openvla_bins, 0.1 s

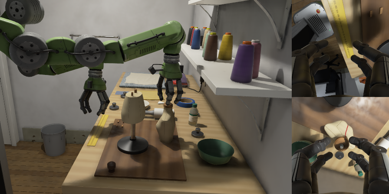R 91 8 946, -3 94 35, -41 -33 85, 35, tips 19 -26 147, 18 25 147, -18 25 146, -18 -26 147. L -228 62 1045, -6 99 12, 94 9 -32, 49, tips 18 33 147, 18 -33 146, -18 -32 146, -18 32 147. Base. Camera 1410, 4 -94 -33

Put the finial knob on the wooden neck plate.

124 131 112 136 108 120 81 128 128 128 128 128 128 128 128 128 128 128 128 133 129 127 120 104 125 111 128 128 128 128 128 128 128 128 128 128 128 128 128 128 128
